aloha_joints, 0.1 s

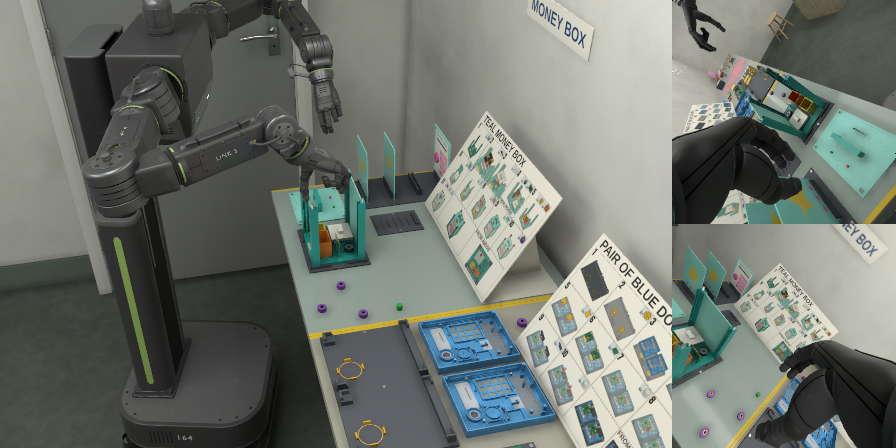R joints 107 91 -98 123 92 -61 4, 433 -328 313, 0 0 -100, 88 48 0, 61, tips 13 2 104, 20 77 105, 5 76 105, -9 34 55, -18 33 50. L joints 98 64 -110 129 85 -43 -23, 411 150 209, 20 9 -98, -12 99 7, 19, tips 12 -24 105, 20 -55 105, 6 -55 105, -8 -34 55, -18 -33 50. Torso joints 788. Base. Camera 538 -1541 1092, -5 82 -58, 100 5 -2
[1.703, 1.125, -1.919, 2.254, 1.489, -0.751, -0.407, 0.23, 0.012, -0.024, 0.105, 0.020, -0.055, 0.105, 0.006, -0.055, 0.105, -0.008, -0.034, 0.055, -0.018, -0.033, 0.050, 1.874, 1.586, -1.715, 2.151, 1.609, -1.058, 0.076, 0.76, 0.013, 0.002, 0.104, 0.020, 0.077, 0.105, 0.005, 0.076, 0.105, -0.009, 0.034, 0.055, -0.018, 0.033, 0.050, 0.788, 0.000, 0.000, 0.000]

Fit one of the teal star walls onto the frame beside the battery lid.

[1.707, 1.099, -1.929, 2.261, 1.310, -0.765, -0.058, 0.23, 0.012, -0.024, 0.105, 0.020, -0.055, 0.105, 0.005, -0.055, 0.105, -0.008, -0.034, 0.055, -0.018, -0.033, 0.050, 1.875, 1.586, -1.714, 2.151, 1.611, -1.060, 0.076, 0.76, 0.013, 0.002, 0.105, 0.020, 0.076, 0.105, 0.005, 0.076, 0.105, -0.009, 0.034, 0.055, -0.018, 0.033, 0.051, 0.787, 0.000, 0.000, 0.000]
